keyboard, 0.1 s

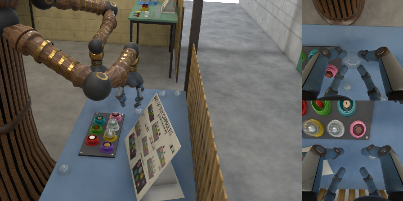R -73 812 1444, -1 100 -1, 73 1 69, 70, tips 0 -45 179, 44 0 179, 0 44 179, -45 0 179. L -264 847 1580, 0 100 0, -69 0 72, 47, tips 0 32 178, 34 0 178, 0 -34 178, -33 0 178. Base. Camera 950, 2 49 87, 100 -5 0

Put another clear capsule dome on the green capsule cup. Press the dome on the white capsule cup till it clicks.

R> d16 f3 w13 x1 L> d2 s24 x15
